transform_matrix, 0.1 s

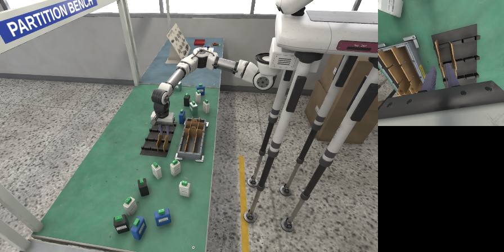R 700 316 111, 1 -1 -100, 99 14 0, 24. Base. Camera 320 1067 852, 24 -73 -64, -96 -29 -2
matrix: -0.141 0.990 0.005 0.700 0.990 0.141 -0.005 0.316 -0.006 0.004 -1.000 0.111; gripper: 0.024
base: 0.000 0.000 0.000

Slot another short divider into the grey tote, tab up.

matrix: -0.141 0.990 0.004 0.700 0.990 0.141 -0.005 0.316 -0.006 0.004 -1.000 0.085
